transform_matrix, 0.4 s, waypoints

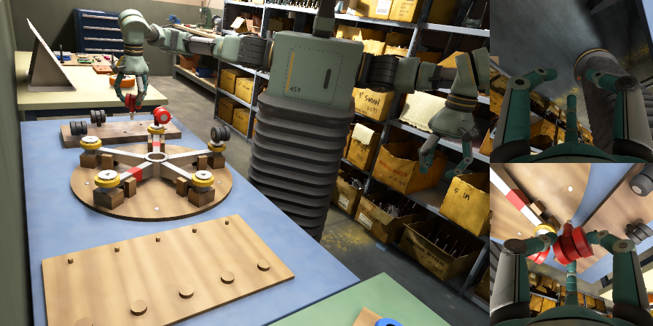R 217 -569 183, -1 0 -100, -59 -81 1, 51, tips 0 -33 146, 29 16 146, -29 18 146. L 365 356 220, 0 0 -100, 61 -79 0, 52, tips 0 34 147, 29 -17 147, -30 -17 147. Base. Camera 1223 77 523, -88 -20 -42, -28 95 12
right matrix: 0.806 -0.592 -0.012 0.217 -0.592 -0.806 -0.003 -0.569 -0.008 0.010 -1.000 0.183; gripper: 0.051; thumb: 0.000 -0.033 0.146; index: 0.029 0.016 0.146; middle: -0.029 0.018 0.146
left matrix: 0.792 0.610 0.001 0.365 0.610 -0.792 0.000 0.356 0.001 0.000 -1.000 0.220; gripper: 0.052; thumb: 0.000 0.034 0.147; index: 0.029 -0.017 0.147; middle: -0.030 -0.017 0.147
base: 0.000 0.000 0.000

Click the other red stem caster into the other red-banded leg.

right matrix: 0.650 -0.760 -0.014 0.321 -0.760 -0.650 -0.004 -0.520 -0.007 0.013 -1.000 0.200; gripper: 0.036; thumb: 0.000 -0.005 0.133; index: -0.006 -0.003 0.126; middle: 0.005 -0.005 0.126
left matrix: 0.792 0.610 0.001 0.365 0.610 -0.792 -0.002 0.356 0.000 0.002 -1.000 0.220; thumb: 0.000 0.033 0.147
